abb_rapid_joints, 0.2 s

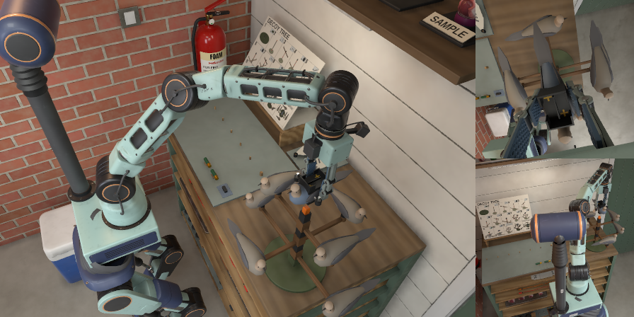R joints 12 35 -49 54 27 100 -55, 473 -323 373, 0 1 -100, 7 -100 -1, 48. Torso joints 327. Base. Camera 35 -785 1092, 30 63 -72, 90 -43 0
MoveAbsJ [12.2,35.3,-49.4,54.2,27.0,100.3,-54.7], vmax, fine, tool0;
g_MoveTo 47.8;
Set_torso [327.4];
Set_base [0.0,0.0,0.0];

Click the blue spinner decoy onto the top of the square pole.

MoveAbsJ [11.7,35.2,-49.6,54.5,26.5,100.0,-54.5], vmax, fine, tool0;
g_MoveTo 38.2;
